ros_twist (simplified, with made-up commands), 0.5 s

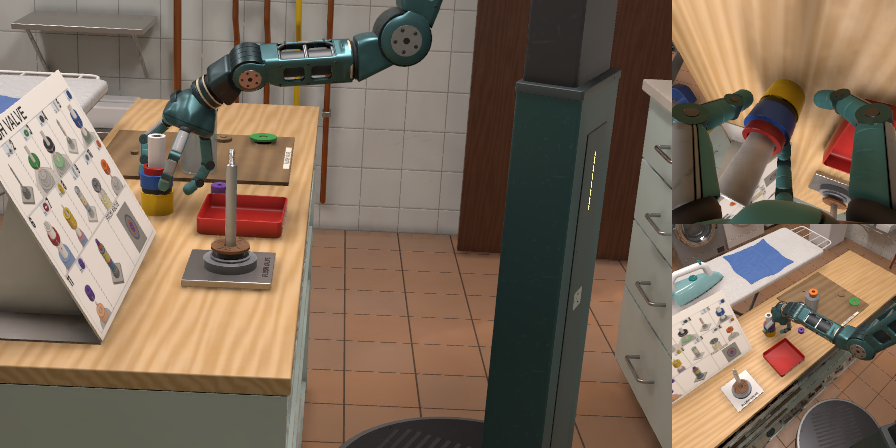R 487 280 55, 19 34 -92, -98 3 -19, 76, tips 0 -46 152, 39 23 152, -41 23 152. Base. Camera -610 1795 618, 43 -84 -32, -88 -46 4

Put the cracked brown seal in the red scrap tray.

twist: {linear: {x: -0.067, y: -0.078, z: 0.064}, angular: {x: 0.00, y: 0.00, z: 0.03}}
gripper: {position: 0.076}
thumb: {thumb_x: 0.000, thumb_y: 0.000, thumb_z: 0.000}
index: {index_x: 0.000, index_y: 0.000, index_z: 0.000}
middle: {middle_x: 0.000, middle_y: 0.000, middle_z: 0.000}
cmd_vel: {linear: {x: 0.000, y: 0.000}, angular: {z: 0.000}}
